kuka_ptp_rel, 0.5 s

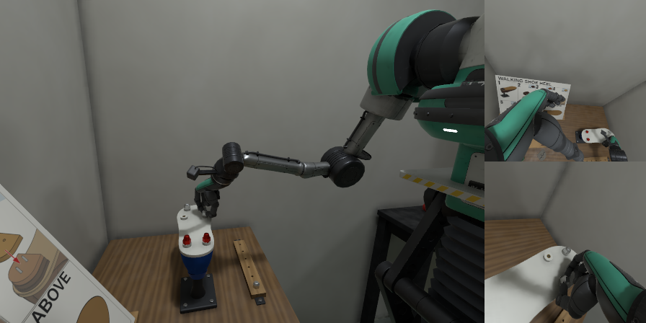R joints 8 19 -3 95 -14 -86 65, 466 -384 168, 0 0 -100, 46 -89 0, 6, tips 19 32 106, 18 62 108, 6 44 65, -9 40 58, -22 40 52. L joints 71 18 -25 100 57 -106 85, 499 31 646, -4 -73 -68, -93 -22 29, 96, tips 15 12 123, 21 -106 124, 4 -106 125, -13 -107 122, -28 -104 102. Torso joints 428. Base. Camera 514 262 494, -22 -94 -24, -97 23 2

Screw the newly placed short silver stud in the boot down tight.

R: PTP_REL {A1 -8.83, A2 17.61, A3 1.21, A4 3.45, A5 36.27, A6 24.81, A7 -39.54}
R: GRIP(9.7)
R: SET_thumb({thumb_x -0.8, thumb_y -0.7, thumb_z 0.9})
R: SET_index({index_x -0.2, index_y 0.8, index_z 0.2})
R: SET_middle({middle_x 0.0, middle_y 0.1, middle_z 9.4})
R: SET_ring({ring_x -0.9, ring_y -0.8, ring_z 7.8})
R: SET_little({little_x 0.7, little_y -1.8, little_z 6.9})
L: PTP_REL {A1 -0.04, A2 0.05, A3 0.04, A4 -0.16, A5 0.02, A6 0.10, A7 -0.16}
